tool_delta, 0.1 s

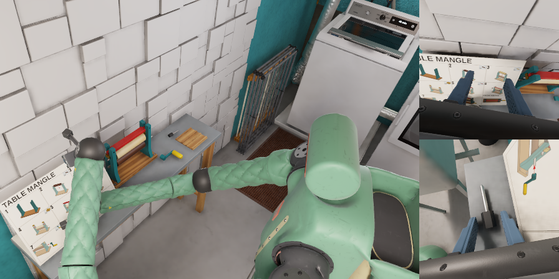R -406 1295 696, -29 85 -44, -83 0 55, 40. L -390 915 852, -50 70 51, 72 0 70, 53. Base. Camera 2090, 8 67 74, 99 -11 0

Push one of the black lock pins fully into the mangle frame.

R500500500500500500460 L500500500500500500500 B500500500
